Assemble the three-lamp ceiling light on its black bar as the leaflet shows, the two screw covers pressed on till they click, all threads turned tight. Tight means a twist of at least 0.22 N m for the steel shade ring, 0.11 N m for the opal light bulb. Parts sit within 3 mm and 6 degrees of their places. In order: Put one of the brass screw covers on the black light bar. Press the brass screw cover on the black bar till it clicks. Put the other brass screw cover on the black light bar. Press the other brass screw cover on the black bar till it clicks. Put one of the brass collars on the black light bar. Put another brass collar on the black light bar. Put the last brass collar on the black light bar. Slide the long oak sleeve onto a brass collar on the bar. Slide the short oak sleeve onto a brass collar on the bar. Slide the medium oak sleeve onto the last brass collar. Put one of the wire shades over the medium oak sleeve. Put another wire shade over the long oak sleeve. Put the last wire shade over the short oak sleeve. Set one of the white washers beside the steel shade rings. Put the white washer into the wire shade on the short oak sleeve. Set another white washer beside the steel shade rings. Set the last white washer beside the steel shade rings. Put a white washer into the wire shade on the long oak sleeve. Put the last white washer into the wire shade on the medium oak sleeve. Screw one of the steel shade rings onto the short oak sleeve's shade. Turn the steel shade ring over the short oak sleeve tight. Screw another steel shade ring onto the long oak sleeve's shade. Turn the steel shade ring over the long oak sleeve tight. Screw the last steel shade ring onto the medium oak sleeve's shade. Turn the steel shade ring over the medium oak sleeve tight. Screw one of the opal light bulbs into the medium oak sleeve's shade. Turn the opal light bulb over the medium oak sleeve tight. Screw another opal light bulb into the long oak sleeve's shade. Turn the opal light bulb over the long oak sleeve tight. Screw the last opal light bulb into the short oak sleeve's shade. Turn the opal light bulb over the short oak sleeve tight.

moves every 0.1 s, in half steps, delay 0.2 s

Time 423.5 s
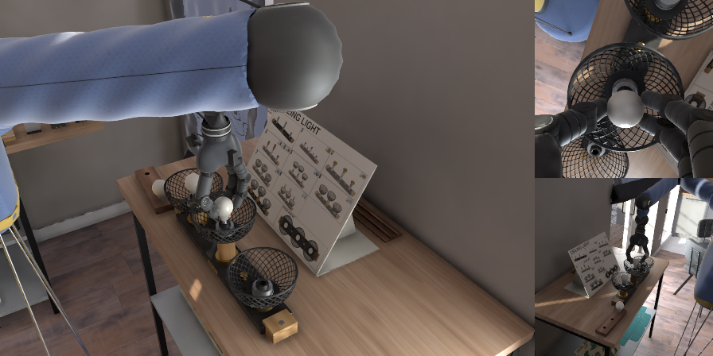C533 R471675488500600500564500577037t500470677i515530679m485529678e502552393

R494500500500460500500t500495500i500504500m500504500e497496497
R496498498500424500500t500495500i500505500m500507500
R497496500500410500500e498496494
R498496501500408500500m500503499
R500498503499408498500e500496497
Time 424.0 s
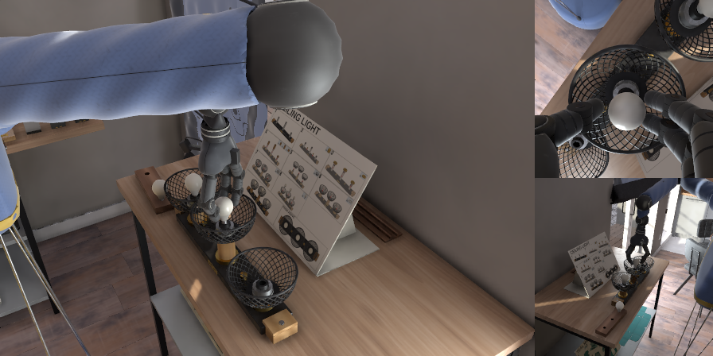C533 R470675488500600500522500598050t500463677i515535679m485536679e502551393

R498498501499406498500m500499500
R498498501500408500500e498494494
R498498501500408500500
R498496501499406498500
R498496501499406498500e499494498
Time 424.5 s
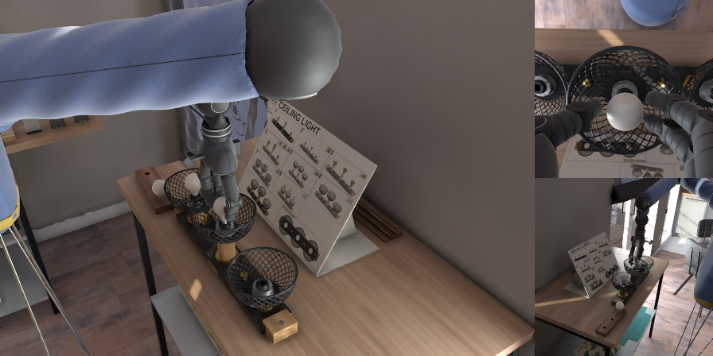C533 R471675488500600500431500572051t500463677i515536679m485536678e502549394

R498498501500406500500
R497498503500408500500e499496493
R497498503502408499500
R497498503502408499500e498494494
R496498501499408498500
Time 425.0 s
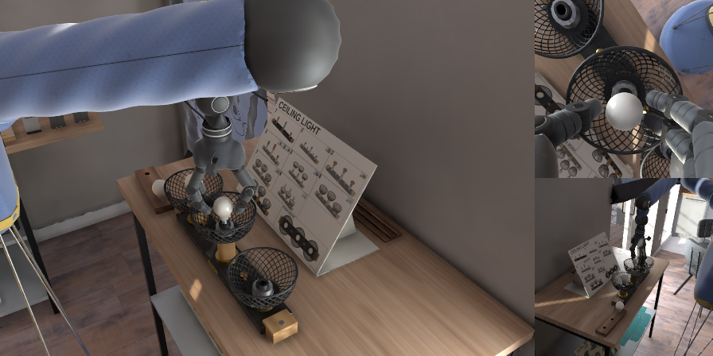C533 R471675488500600500400500500051t500463677i515536679m485536678e502547395

R495496504499406498500
R495496504500406500500e497494497
R496498501500406500500
R496498501500408500500
R496496501500408500500e497494497
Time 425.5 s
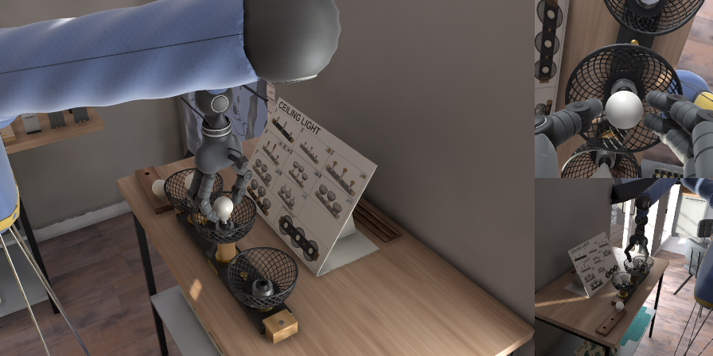C533 R471675489500600500438500421051t500463677i515536679m485536678e501545396

R496496501502408499500
R496498501500408497500
R496498501499406498500e500496497
R496498501500406500500
R496498501500408500500t500503500i500496500m500496500e498494494
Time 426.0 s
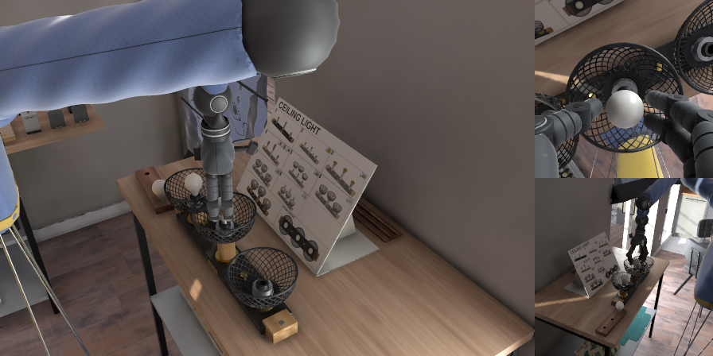C533 R471675489500600500532500405051t500463677i515536679m485536678e501543397

R496498498500408500500i500497499m500497499
R496496498500406500500m500497500
R496496498500408500500t500505500i500494500m500495500e497494497
R497496500499408498500t500505500i500495500
R496498501499414498500t500505500m500495500
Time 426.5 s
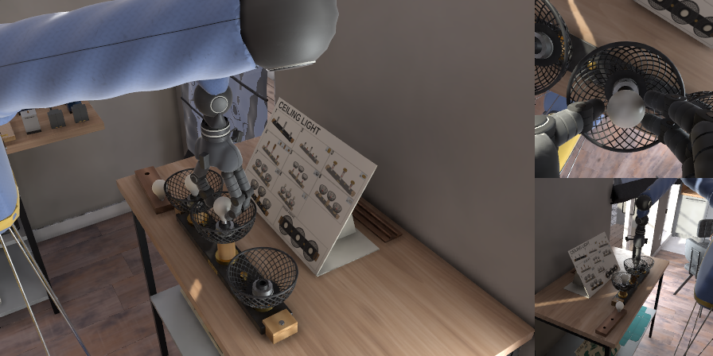C533 R470675488499600500590501456044t500466676i515532678m485532678e501540397

R496498501500446500500t500505500i500501500m500495500
R496498501500482500500t500501500m500499500
R496498501t500503499i500496499m500497499
Rt500505498i500493498m500495498
R496498501500508500500i500492498e499500490
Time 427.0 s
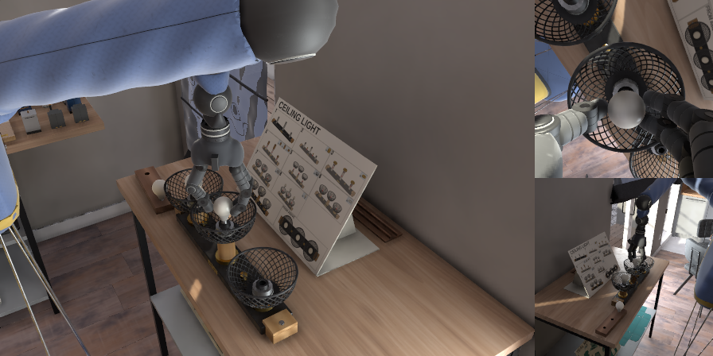C533 R470675488500600500600500497038t500470677i515532678m485530679e501540398

R496498501500540500500t500505499m500494499e499502490
R497496503500574500500t500506499m500494499
R497496503500590500500i500493499e502514487
R497498503500594500500t500508498i500492499m500493498e502510490
R497498503500594500500
